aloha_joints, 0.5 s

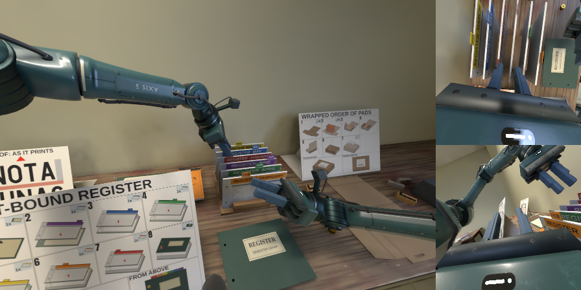R joints 79 69 -114 120 38 52 -138, 362 -104 211, 13 93 34, 97 -6 -23, 34. L joints 123 14 -122 84 -44 46 -39, 519 -43 217, 15 -46 -88, -99 -5 -15, 24. Torso joints 341. Base. Camera 119 -2 491, 84 -2 -54, -2 -100 0
[2.145, 0.236, -2.131, 1.472, -0.767, 0.801, -0.675, 0.22, 1.378, 1.197, -1.988, 2.091, 0.665, 0.910, -2.414, 0.31, 0.341, 0.000, 0.000, 0.000]

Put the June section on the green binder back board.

[2.055, 0.224, -2.094, 1.412, -0.657, 0.767, -0.646, 0.22, 1.229, 1.160, -1.949, 2.138, 0.900, 0.905, -2.536, 0.31, 0.342, 0.000, 0.000, 0.000]
